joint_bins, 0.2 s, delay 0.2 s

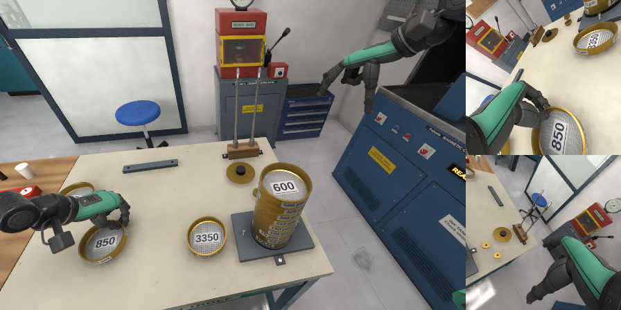R joints 57 62 -16 96 81 -92 -10, 514 -367 1108, -1 -1 -100, 87 48 -1, 96, tips 15 -12 123, 24 105 124, 6 106 125, -10 40 66, -21 39 60. L joints 45 75 -62 116 74 -38 -7, 439 226 830, 1 -2 -100, -71 70 -2, 0, tips 15 -41 124, 23 -53 125, 6 -53 125, -10 -40 62, -21 -40 56. Torso joints 261. Base. Camera 132 -16 1321, 72 -15 -68, -18 -98 2

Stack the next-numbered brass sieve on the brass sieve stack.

128 128 128 128 128 128 128 255 128 128 128 128 128 128 128 128 128 128 128 128 128 128 128 138 129 137 140 131 111 140 0 128 128 128 128 129 128 128 128 128 128 127 127 128 127 127 128 128 128 128
